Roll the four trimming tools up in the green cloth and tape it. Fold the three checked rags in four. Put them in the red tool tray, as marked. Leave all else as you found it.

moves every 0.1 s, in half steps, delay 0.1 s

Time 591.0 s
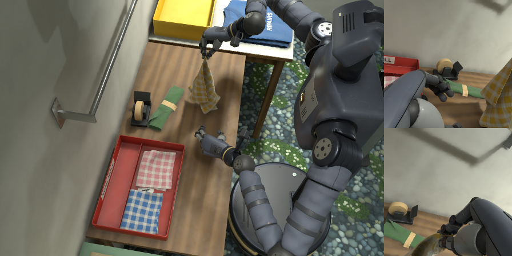C557 R521747487476597492414482547000t514540626i524549625m508551627r490543556l478542551e576723555 L527791433501553585599512491044t515483624i524424626m506424625r490460566l479461559e574770314

R498504478502510498500e465486477 L507516496522482498500t500499500m500501500
R495504476500510498500e467486476 L507514496522482498500i500501500
R493502477500510498500e466486472 L507514496522482498500t500499500
R496502478501510496500e468482474 L507516496522484498500i500501500
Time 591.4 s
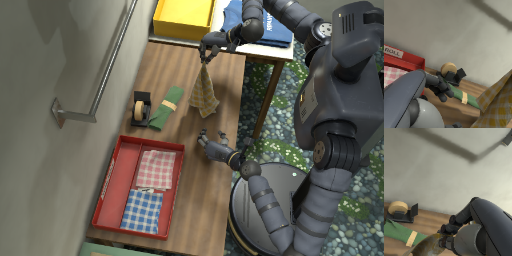C557 R520748482477597494417483553000t514540626i524549625m508551627r490543556l478542551e569721550 L529793433491538592599510506042t515482624i524425626m506425625r490460566l479461559e589782317

R496504478501510496500e470480474 L510518498522484498500t500495499i500503499m500502499
R496502478502510498500e472480473 L508518498522482498500t500499500i500501500m500501500
R495500476502510498500e472480471 L508516498522482498500t500496500i500502500m500502500
R496502478500508498500e475482468 L508518498522482498500t500501500i499500500m500499500
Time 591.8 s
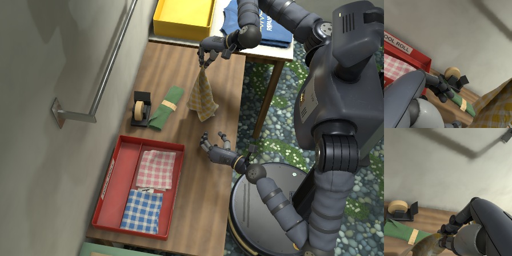C557 R519748477478598497421484559000t514540626i524549625m508551627r490543556l478542551e562716544 L530796432480523595598506520038t515480624i524427625m506426625r490460566l479461559e607791325

R496502480500508498500e478484474 L508516498520484498500i500499500m500501500
R497502484500508498500e483482477 L506514501516486497500t500501500i500499500
R498500488500506498500e488484482 L504510501512490498500m500501500
R496500493e496482491 L502506500508494498500
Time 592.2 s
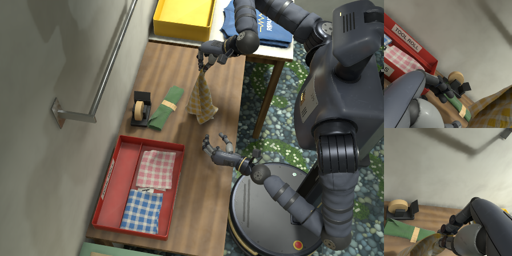C557 R518749473480598498425486564000t514540626i524549625m508551627r490543556l478542551e557712537 L531799432469510595595500531038t515480624i524427625m506427625r490460566l479461559e629797342

R497500496
hold
L500500500
hold
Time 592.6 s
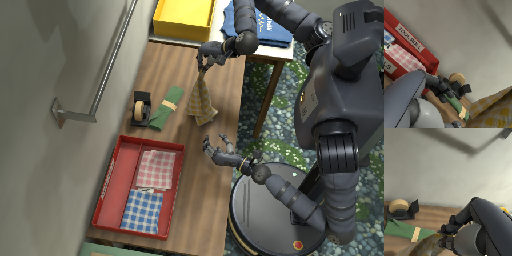C557 R518749473480598498425486564000t514540626i524549625m508551627r490543556l478542551e557710537 L531799432468509594595500532038t515480624i524427625m506427625r490460566l479461559e631797344

hold
hold
hold
hold
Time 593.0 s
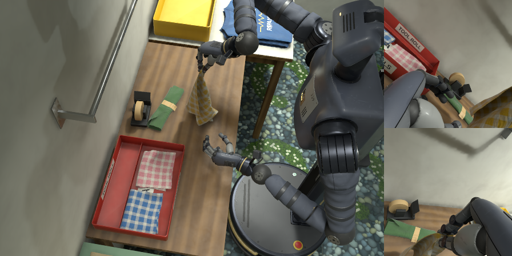C557 R518749473480598498425486564000t514540626i524549625m508551627r490543556l478542551e557710537 L531800432468509594595500532038t515480624i524427625m506427625r490460566l479461559e630797344

hold
hold
hold
hold
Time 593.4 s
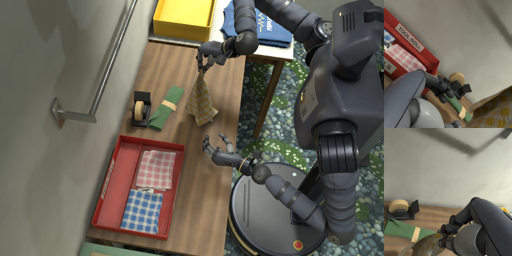C557 R518749473480598498425486564000t514540626i524549625m508551627r490543556l478542551e557711537 L531800432468509594595500532038t515480624i524427625m506427625r490460566l479461559e630797344

hold
hold
hold
hold
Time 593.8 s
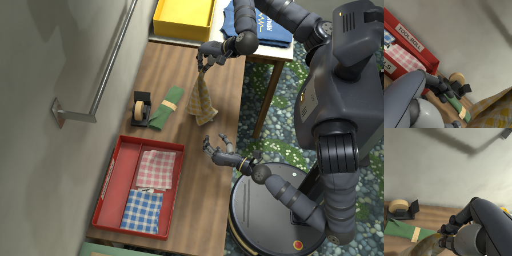C557 R518749473480598498425486564000t514540626i524549625m508551627r490543556l478542551e557711537 L531800432468509594595500532038t515480624i524427625m506427625r490460566l479461559e630797344

hold
hold
L501500504500496500500
L502500510500492500500i500501500
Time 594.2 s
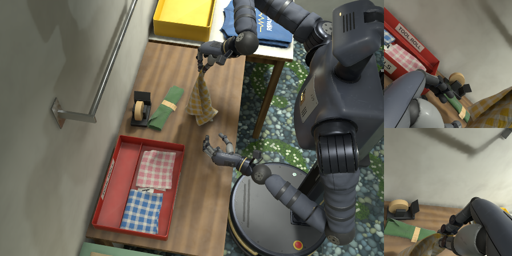C557 R518749473480598498425486564000t514540626i524549625m508551627r490543556l478542551e557711537 L531800432468509594595500532038t515480624i524427625m506427625r490460566l479461559e630797344

L504500520500484502500
L505500524500480502500e555506589
L504500518500486500500e529504549
Le493502495
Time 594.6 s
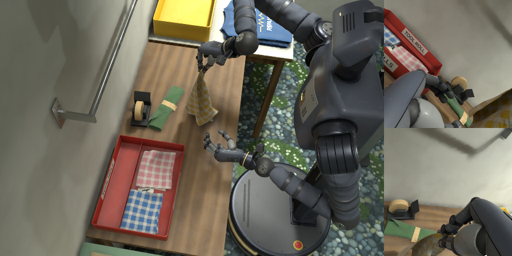C557 R518749473480598498425486564000t514540626i524549625m508551627r490543556l478542551e557711537 L531800436457508590590500543037t515480624i523428625m506427625r490460566l479461559e639798357

Le472502465
Le462502453
Le449502443
Le438498437
